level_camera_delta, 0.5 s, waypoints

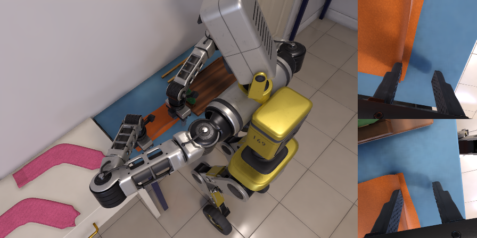R -71 992 628, 0 100 0, 67 0 -74, 44. L -223 992 491, 0 100 0, 67 0 -74, 44. Base. Camera 1796, -6 84 54, 100 8 0

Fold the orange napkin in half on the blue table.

R485511517500500500500 L485510516 B500500500
